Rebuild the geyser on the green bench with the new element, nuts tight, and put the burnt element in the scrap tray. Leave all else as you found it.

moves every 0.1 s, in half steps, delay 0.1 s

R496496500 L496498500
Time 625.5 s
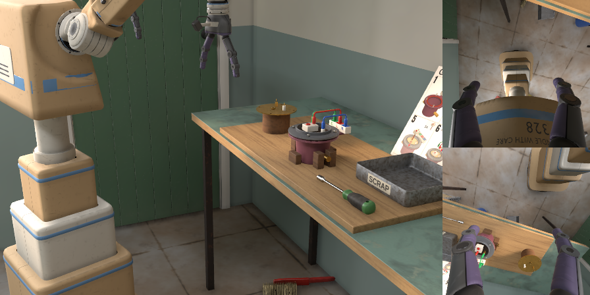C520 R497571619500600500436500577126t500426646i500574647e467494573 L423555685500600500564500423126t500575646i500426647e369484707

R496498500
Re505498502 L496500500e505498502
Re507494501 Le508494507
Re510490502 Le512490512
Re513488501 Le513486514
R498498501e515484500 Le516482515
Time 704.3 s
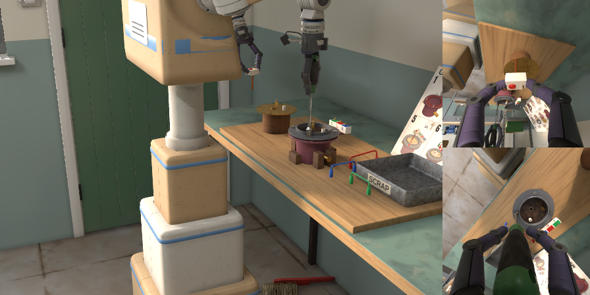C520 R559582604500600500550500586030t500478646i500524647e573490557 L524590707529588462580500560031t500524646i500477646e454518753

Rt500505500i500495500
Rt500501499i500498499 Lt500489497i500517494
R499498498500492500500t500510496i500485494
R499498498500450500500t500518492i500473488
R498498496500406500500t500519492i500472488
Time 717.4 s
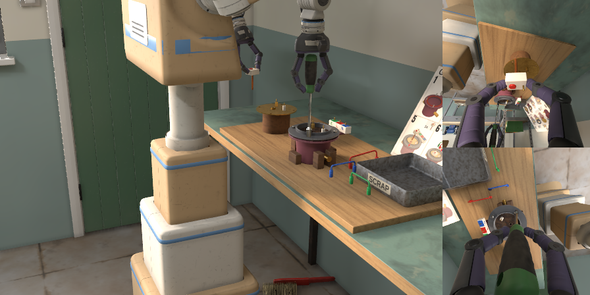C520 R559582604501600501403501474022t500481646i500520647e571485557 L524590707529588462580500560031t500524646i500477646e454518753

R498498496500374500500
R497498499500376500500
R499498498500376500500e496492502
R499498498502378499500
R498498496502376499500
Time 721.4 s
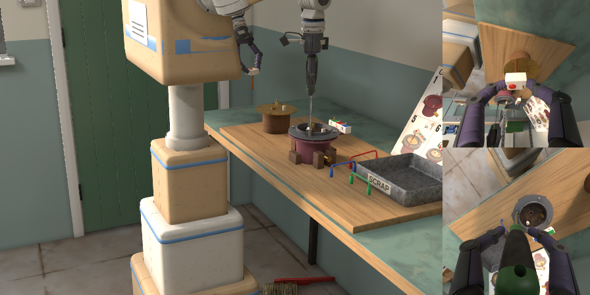C520 R559582604500600500529500596039t500472646i500528647e573490557 L524590707529588462580500560031t500524646i500477646e454518753

Rt500506500i500494500
R497498497t500506500i500494500
Rt500506500i500494500
Rt500503500i500497500
Rt500504498i500494497
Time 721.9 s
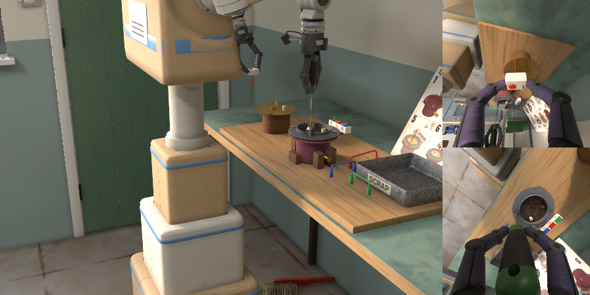C520 R559582604500600501552499585024t500480647i500521648e573490557 L524590707529588462580500560031t500524646i500477646e454518753

Rt500505497i500490496
R498502496
R498508496t500507498
R498510496
hold
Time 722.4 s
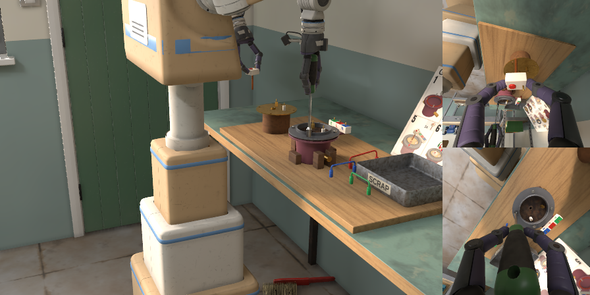C520 R559583604500600501552499586022t500481646i500520646e573490557 L524590707529588462580500560031t500524646i500477646e454518753

hold
R499502498500452500500
R498498496500402500500t500513496i500483494e495490504
R498498496500376500500t500521491i500471487
R498500496500376500500t500527487i500463480
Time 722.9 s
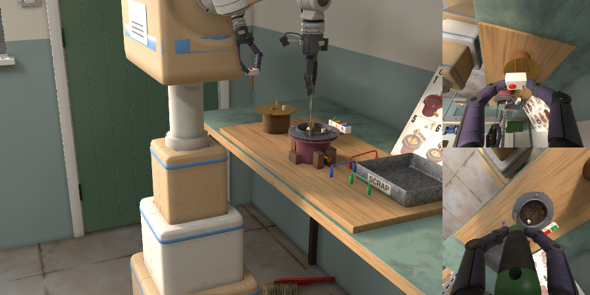C520 R559582604500600501522499598021t500481646i500519646e573490557 L525590707529588462580500560031t500524646i500477646e454518753

R499500498500374500500e495492504
R498500496499374498500
R497498497501376497500
R497498497502374499500
R499500498500376500500e497490503
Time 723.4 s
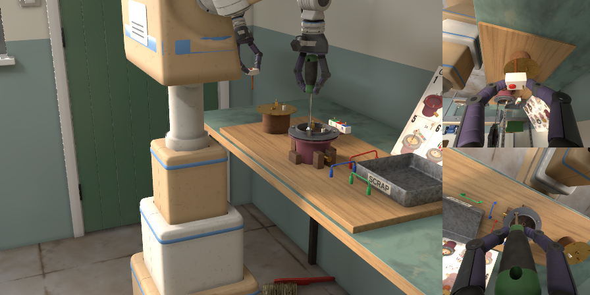C520 R559582604500600500423500564019t500482646i500519646e572487557 L524590707529588462580500560031t500524646i500477646e454518753

R499500498500374500500
R499500498499374498500
R498500496502374499500e495490502
R498498496502374499500
R498498496500374500500
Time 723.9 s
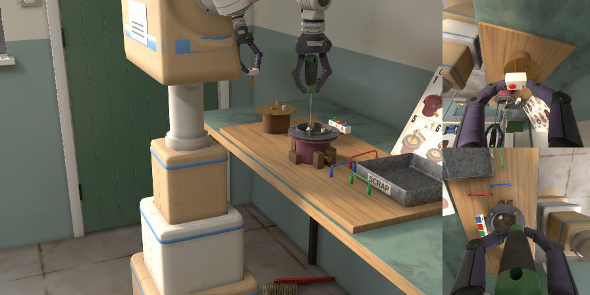C520 R559583604500600500408500461019t500482646i500519646e571485558 L524590707529588462580500560031t500524646i500477646e454518753

R498500496499376498500
R498500496502374499500
R498498496502374499500e494492505
R498498496500374500500
R498500496499374498500
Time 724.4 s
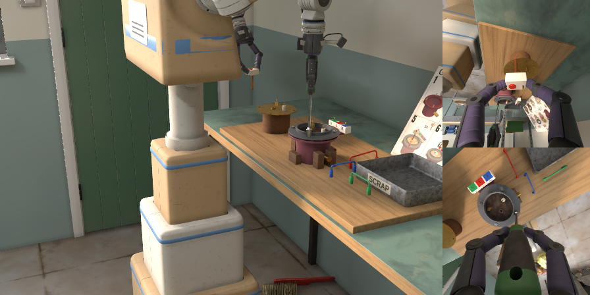C520 R559582604500600501493501400019t500482646i500519646e569482559 L524590707529588462580500560031t500524646i500477646e454518753

R497500499500374500500e494490507
R498500496500374500500
R498498496502376499500
R498498496502374499500
R499500498500374500500e494490507
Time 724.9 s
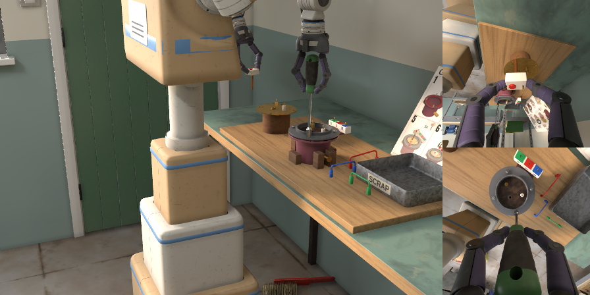C520 R559582604500600500586500449019t500482646i500519646e568480560 L524590707529588462580500560031t500524646i500477646e454518753

R499500498500376500500
R499498498500384500500
R498498496500426500500
R498500496500468500500
hold
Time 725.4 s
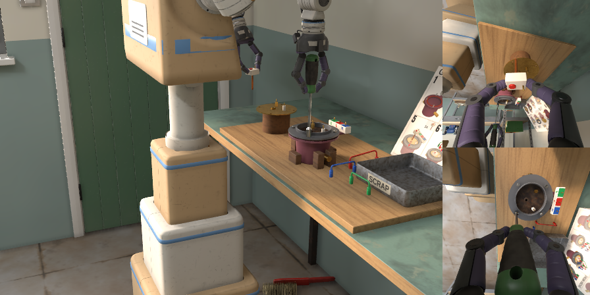C520 R559582604500600500590500543019t500482646i500519646e566478561 L524590707529588462580500560031t500524646i500477646e454518753

hold
R499494498
R499488498
R498478496
R498470496502502499500
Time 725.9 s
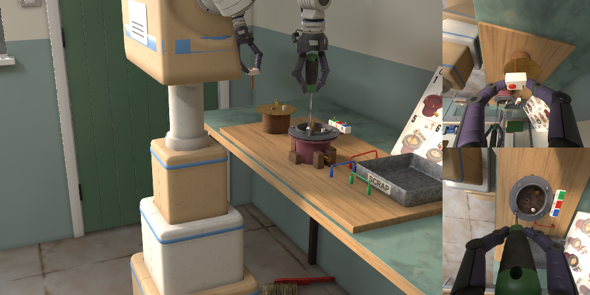C520 R559582604500600500589500546019t500482646i500519646e566477561 L525590707529588462580500560031t500524646i500477646e454518753

R497466499502514499500
R497466503500532500500
R495476509498564501500e492490506
R496488511500592500500e497498512
R495496513500610500500e502506514
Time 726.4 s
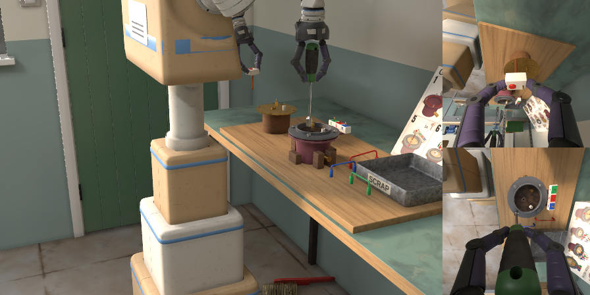C520 R559575605500600500597500524019t500482646i500519646e564473559 L524590707529588462580500560031t500524646i500477646e454518753

R495496513500612500500e506510513
R492498512501616502500e506512513
R493496514502616499500
R493498514502616499500
R493498514500616500500
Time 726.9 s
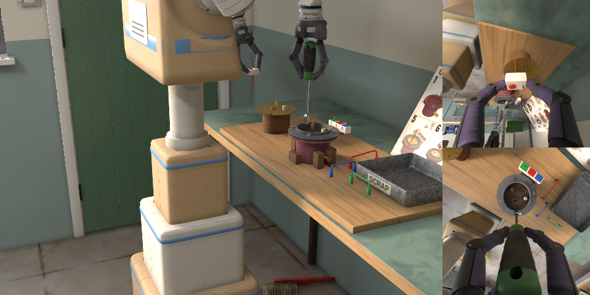C520 R558574609500600500573500432019t500482646i500519646e565475562 L525590707529588462580500560031t500524646i500477646e454518753

R495498513500614500500
R494496516500618500500e503512516
R493496514500616500500e502510514
R493498514501616502500e502512514
R495498513501614502500e504514514
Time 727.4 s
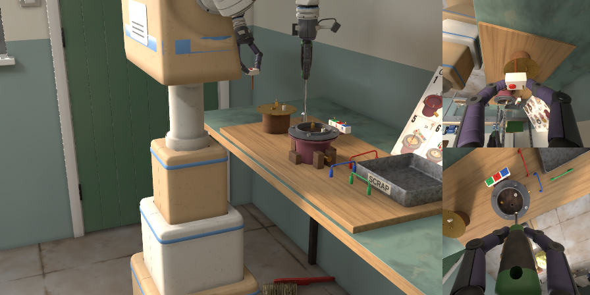C520 R556574614500600500479500402019t500482646i500519646e566478566 L524590707529588462580500560031t500524646i500477646e454518753

R495498513500614500500e505514515
R495498513500616500500e505516515
R493498514500614500500e505516515
R493496514500616500500e504516514
R493496514501616502500e504516514
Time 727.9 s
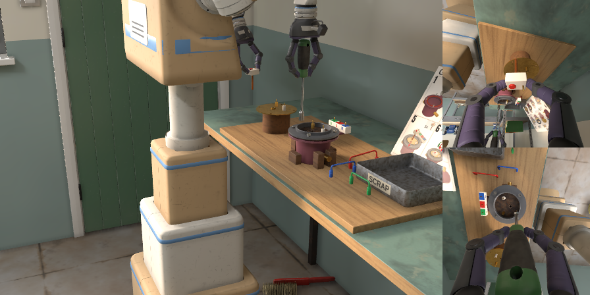C520 R555574618500600500406500466019t500482646i500519646e567482569 L524590707529588462580500560031t500524646i500477646e454518753

R493498514501616502500e504516514
R495498513500614500500e504516514
R493498514500612500500e497506517
R495496513500608500500e493496514
R495496509502590499500e494498511
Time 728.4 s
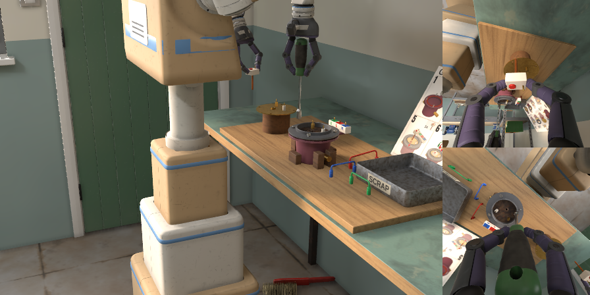C520 R554574622499600501421499562019t500482646i500519646e567485573 L524590707529588462580500560031t500524646i500477646e454518753

R495498504502566499500e499504507
R496498502501536502500
hold
hold
hold
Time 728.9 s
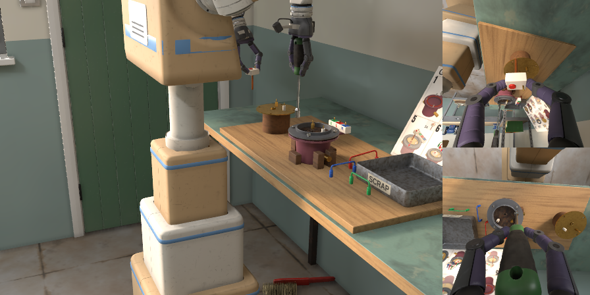C520 R554574624499600501461499592019t500482646i500519646e567485574 L524590707529588462580500560031t500524646i500477646e454518753

R493504485508506499500
R488510475514512498500
R483514468519516498500
R483514468517514499500
R484516470517514499500
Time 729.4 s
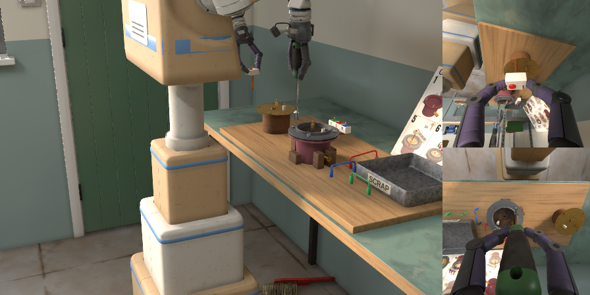C520 R552577621501600509467491594019t500482646i500519646e570487568 L524590707529588462580500560031t500524646i500477646e454518753

R485514472515514500500
R489512481511510500500
R493510490
R498506496
R499504498
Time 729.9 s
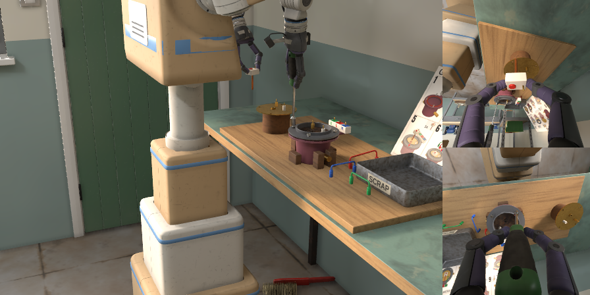C520 R549581616503598520476481595019t500482646i500519646e573491561 L524590707529588462580500560031t500524646i500477646e454518753

R499504498
R498504496501502502500
R499502498501506502500
R503500501501510502500
R504498505501512502500
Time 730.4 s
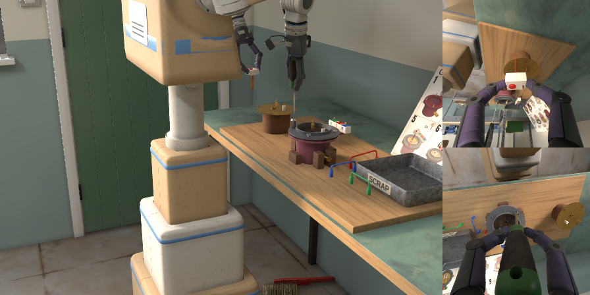C520 R549582616503598520478481596019t500482646i500519646e573493561 L524590707529588462580500560031t500524646i500477646e454518753

R504498505501512502500
R502498505498504501500
R501498508493492499500
R500496511490486498500
R501496513490486498500
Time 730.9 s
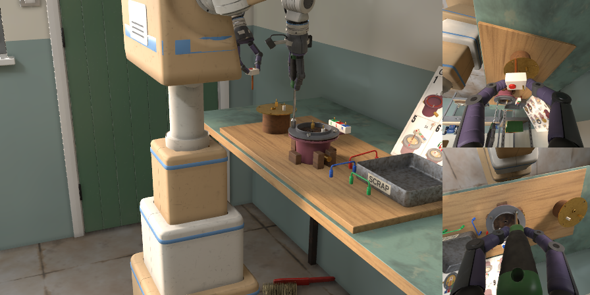C520 R550582618502598517482483597019t500482646i500519646e573493563 L524590707529588462580500560031t500524646i500477646e454518753

R500496511490486498500
R500496511490486498500
R500498511490486498500
R501498513491486500500
R500498511491486500500
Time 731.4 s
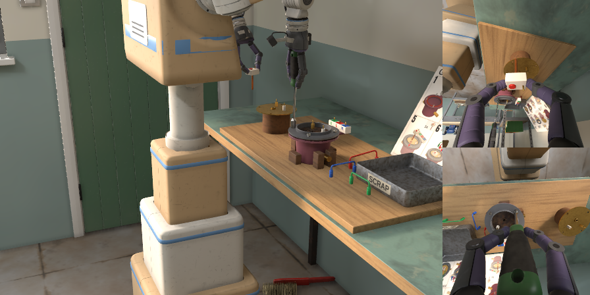C520 R551582622501600508470493595019t500482646i500519646e570491571 L524590707529588462580500560031t500524646i500477646e454518753

R499500507491488500500
R497500503493492499500t500526487i500464482
R496500500496496500500
hold
hold
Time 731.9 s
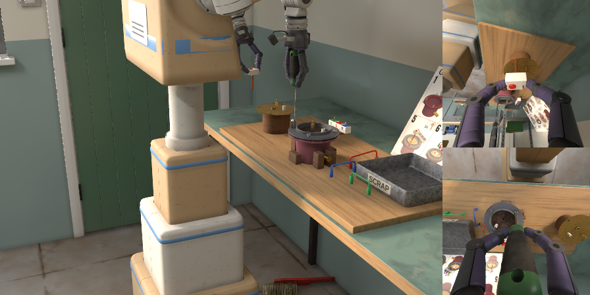C520 R551582624501600501462500592019t500483646i500519646e568491577 L524590707529588462580500560031t500524646i500477646e454518753

hold
hold
R499500498500450500500e493490508
R499500498497402499500
R499498498497378499500
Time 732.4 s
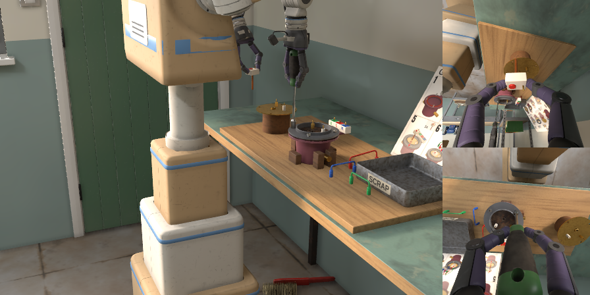C520 R551582624501600501451500587019t500483645i500519646e568490578 L524590707529588462580500560031t500524646i500477646e454518753

R498500496500376500500
R500500496500376500500e489482505
R501498497499374498500
R499498498499374498500
R499500498499376498500
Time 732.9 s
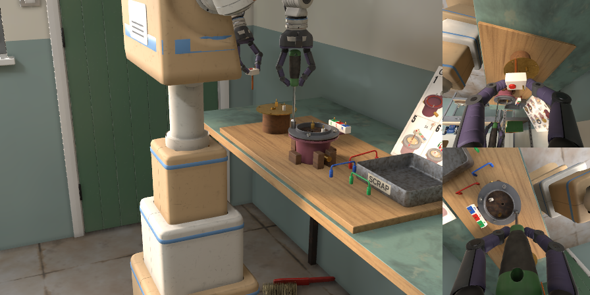C520 R551582624500600500400500497019t500483645i500519646e565485578 L524590707529588462580500560031t500524646i500477646e454518753

R499500498499374498500e485482511
R499498498499376498500
R497498499501374497500
R497500499501374497500
R498500496501374497500e483482510
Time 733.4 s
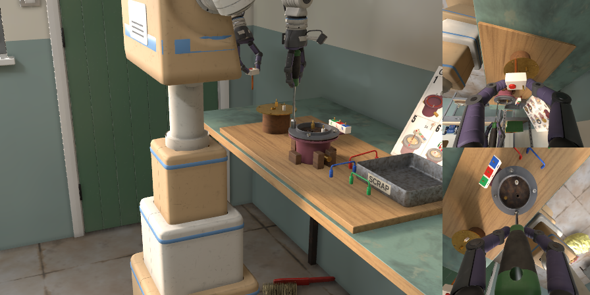C520 R551582624500600500457500410019t500483645i500519646e562481580 L524590707529588462580500560031t500524646i500477646e454518753

R498498496499374498500
R498498496499374498500
R497500497500376500500
R497500497500374500500
R498498495500374500500e482484508
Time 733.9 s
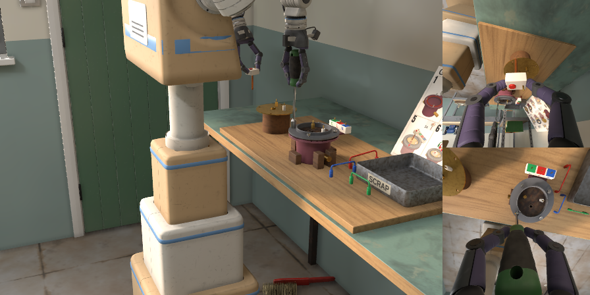C520 R550582624501600500561499421019t500483645i500519646e558476582 L524590707529588462580500560031t500524646i500477646e454518753

R498498496500374500500
R498500496500372500500t500519491i500471487
R498500496500376500500t500507498i500489497
R498500496500394500500t500499500i500501500e484488509
R498498496500472500500t500497500i500503500
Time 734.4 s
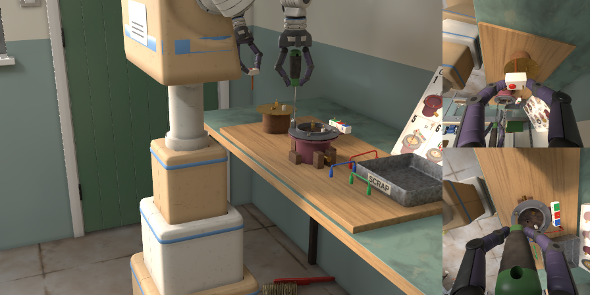C520 R550582624501600500598499519020t500482646i500519646e554472583 L524590707529588462580500560031t500524646i500477646e454518753

R498498496501562502500t500496500i500505500
R500498496501612502500t500491500i500509500
R500498496500624500500t500492500i500507500
R498496496500624500500i500504500e512514497
R497496499502624499500
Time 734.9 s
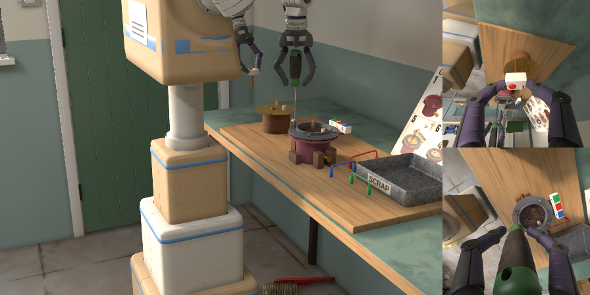C520 R551582624500600500598500478038t500473646i500528647e556474582 L525590707529588462580500560031t500524646i500477646e454518753

R499496498502624499500i500499500
R498496496500626500500
R498498496500624500500
R499498498500622500500e513516499
R499498498502626499500
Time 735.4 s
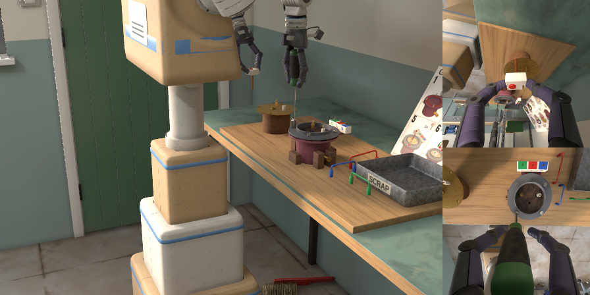C520 R550582624500600500525500403040t500471646i500528647e560478580 L524590707529588462580500560031t500524646i500477646e454518753

R498498496500624500500
R498498496500624500500e511518500
R498498496500626500500
R497498497502626499500
R498498496502624499500
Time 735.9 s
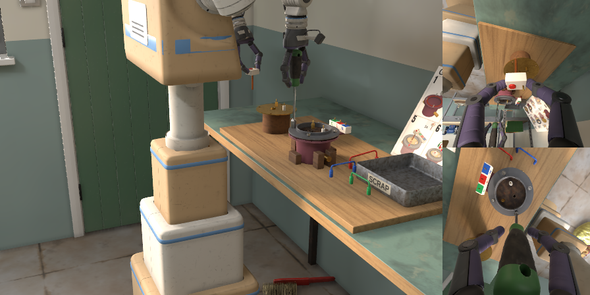C520 R551582624500600500425500434040t500471646i500528647e563482579 L524590707529588462580500560031t500524646i500477646e454518753

R498498496500626500500e510516498
R498498496500622500500
R499498498500624500500
R499498498503624501500e508518499
R499498498503624501500
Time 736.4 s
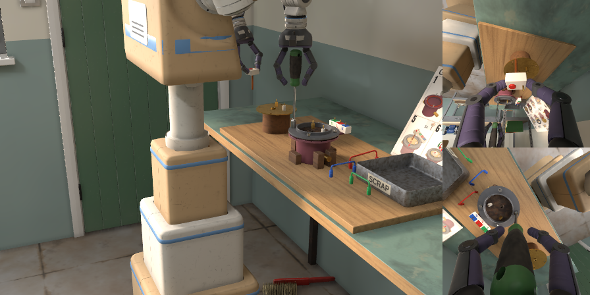C520 R551582624501600500407501536040t500471646i500528647e566487578 L524590707529588462580500560031t500524646i500477646e454518753

R498498496500624500500
R498498496500624500500
R498498496500622500500t500505500i500495500e503508501
R498498496502624499500
R498498496502616499500t500505500i500495500e501506502
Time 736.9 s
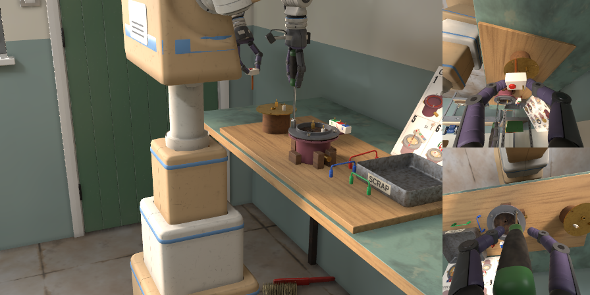C520 R551582624500600500490500599038t500472646i500527647e568491578 L524590707529588462580500560031t500524646i500477646e454518753

R498498496502576499500t500505500i500495500
R498498496500530500500t500505500i500495500
Rt500505500i500495500
Rt500501500i500499500
R498498496500490500500t500509497i500486495
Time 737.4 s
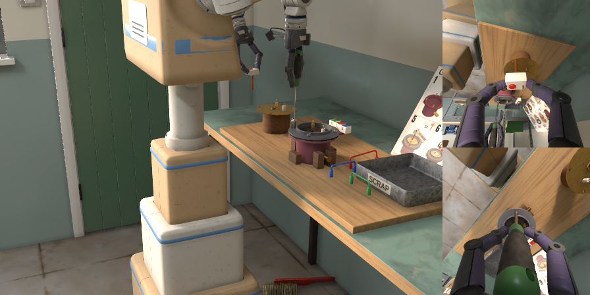C520 R551582624501600500545500590024t500480646i500521647e568492578 L524590707529588462580500560031t500524646i500477646e454518753

R499498498500450500500t500516493i500475489
R499498498500406500500t500518492i500472487
R499496498500382500500t500517493i500475489
R498496496500376500500t500515494i500477490e495482498
R498496496502374499500i500478491
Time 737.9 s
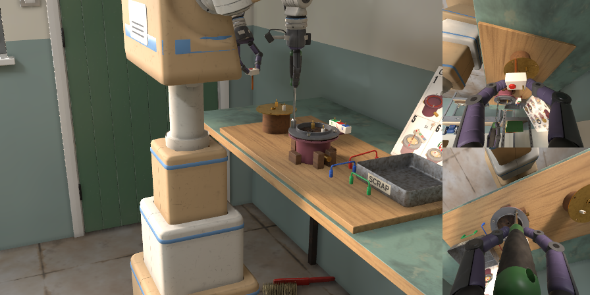C520 R551582624501600500492500600021t500481645i500519646e567490578 L524590707529588462580500560031t500524646i500477646e454518753

R497498499500374500500t500514495e492480501
R497496499500376500500i500479492
R499496498500378500500t500513495i500480492
R499498498500376500500e492482501
R498498496500376500500
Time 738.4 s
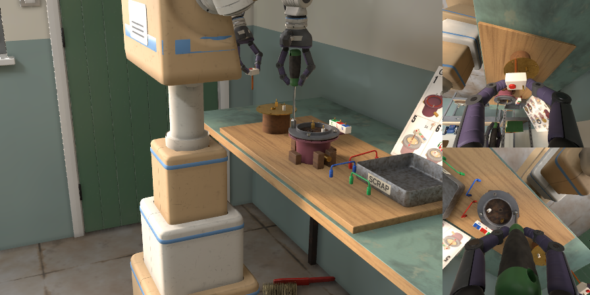C520 R551582624500600501407500538021t500481646i500519646e566486578 L524590707529588462580500560031t500524646i500477646e454518753

R497496497500376500500
R497498497500374500500e487482506
R498498496502376499500
R498496496502374499500
R498496496500376500500e486482508
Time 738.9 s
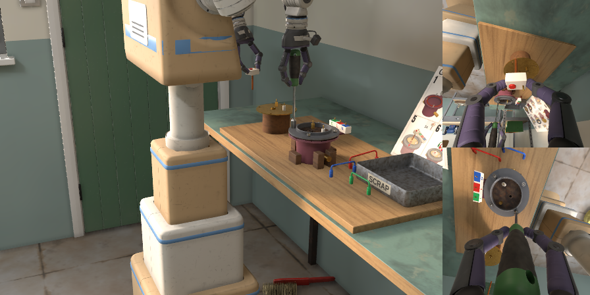C520 R550582624499600500424500435021t500481645i500519646e562481579 L524590707529588462580500560031t500524646i500477646e454518753

R498498496500376500500
R498498496502378499500
R497498497502376499500e483482510
R498496496500376500500
R498496496500374500500
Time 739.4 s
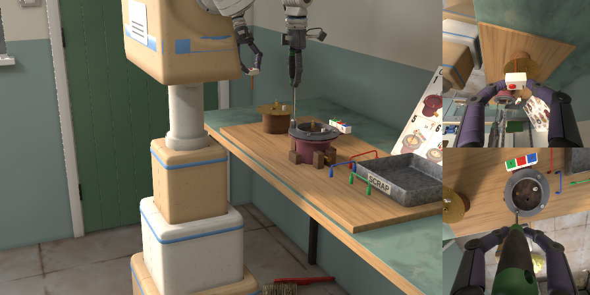C520 R550582624499600500523500403021t500481646i500519646e559477581 L524590707529588462580500560031t500524646i500477646e454518753

R498496496502376499500
R498498496502376499500e480484509
R498498496500376500500
R498496496500374500500t500510497i500485495e495498504
R500496496500376500500t500503499i500495499
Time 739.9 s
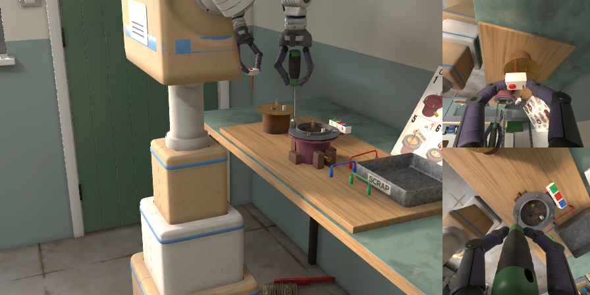C520 R550582624500600499597500477021t500481646i500519646e554472584 L524590707529588462580500560031t500524646i500477646e454518753

R500498496500390500500t500499500i500501500
R501498497500474500500t500497500i500503500
R497498499501564502500t500495500i500505500
R499498498503614501500t500492500i500508500
R498498496502624499500t500494500i500506500
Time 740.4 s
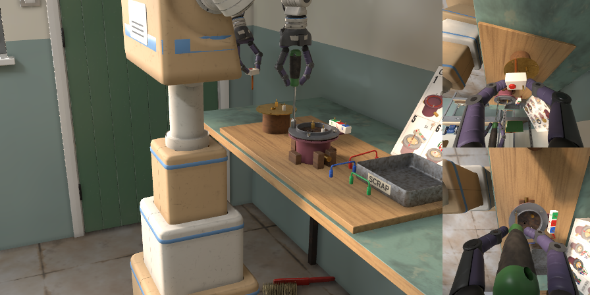C520 R550582624500600500598500522028t500477646i500522647e554472583 L524590707529588462580500560031t500524646i500477646e454518753

R498498496500624500500e514514496
R498496496500624500500
R499496498500626500500
R499498498500626500500
R498500496500624500500
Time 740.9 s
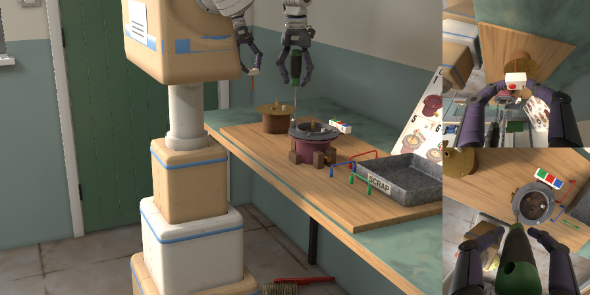C520 R551582624500600500564500423039t500471646i500528647e559476581 L524590707529588462580500560031t500524646i500477646e454518753

R498498496500624500500e512516497
R497498497500626500500
R497498497500624500500
R498498496500624500500
R499498498500626500500e510516498
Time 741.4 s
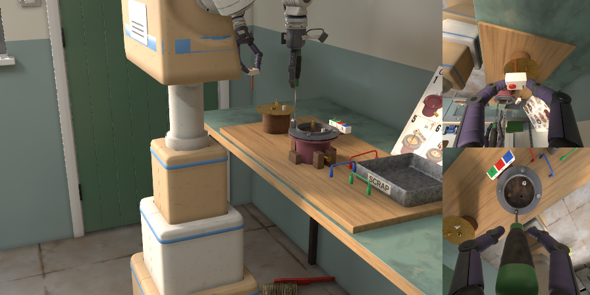C520 R550582624500600500461500408040t500471646i500528647e563481579 L524590707529588462580500560031t500524646i500477646e454518753

R499498498500624500500
R498498496500624500500
R498498496500624500500
R498498496500626500500
R498498496500624500500e505514502
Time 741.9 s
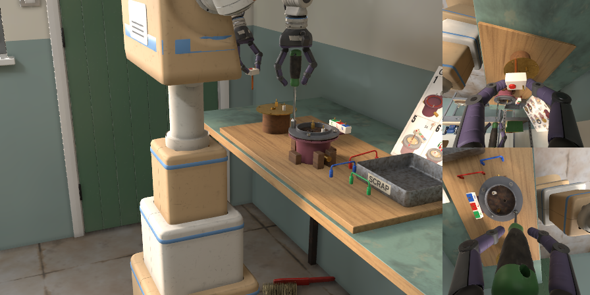C520 R551582624500600500400500493040t500471646i500528647e566486578 L524590707529588462580500560031t500524646i500477646e454518753

R498498496500624500500
R498498496500626500500
R499498498500624500500
R499498498500622500500e506514499
R498498496500626500500t500505500i500495500e498496501
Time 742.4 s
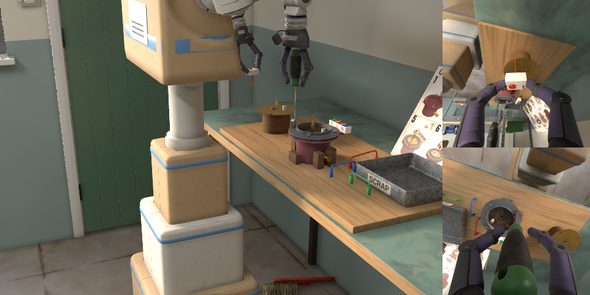C520 R551582624500600500448500585040t500471646i500528647e568490578 L524590707529588462580500560031t500524646i500477646e454518753

R498498496501624502500
R498496496500618500500t500505500i500495500
R498498496500576500500t500505500i500495500e503508501
Rt500505500i500495500
Rt500505500i500495500
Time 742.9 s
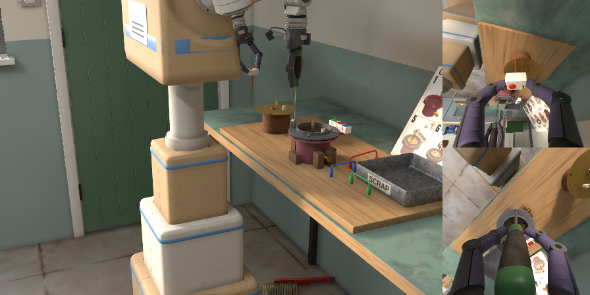C520 R551582624500600500542500591028t500477646i500522647e568492578 L524590707529588462580500560031t500524646i500477646e454518753

R498498496500500500500t500505500i500495500
Rt500499500i500498500
R498498496500492500500t500504498i500493497
R498498496500452500500t500509496i500485494
R498498496500406500500t500514495i500481492
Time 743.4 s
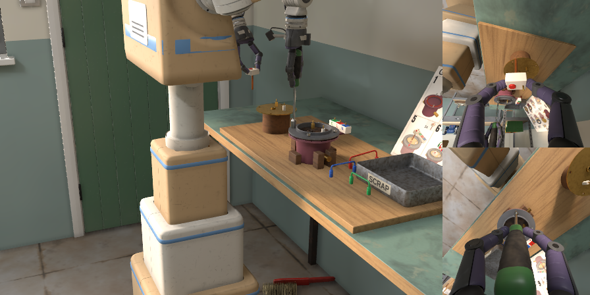C520 R551582624500600500539500592020t500481646i500518646e568491578 L524590707529588462580500560031t500524646i500477646e454518753

R498496496500382500500e494482501
R497496497500376500500
R497496497500374500500
R499496498500376500500e490480502
R501498497500376500500
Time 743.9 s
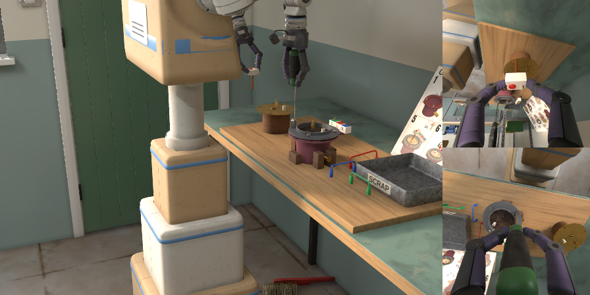C520 R550582624500600500440500580018t500482646i500517646e566488578 L524590707529588462580500560031t500524646i500477646e454518753

R498496496500376500500
R498496496500376500500e492482501
R498498496500376500500
R498498496500378500500e487480506
R498496496500378500500
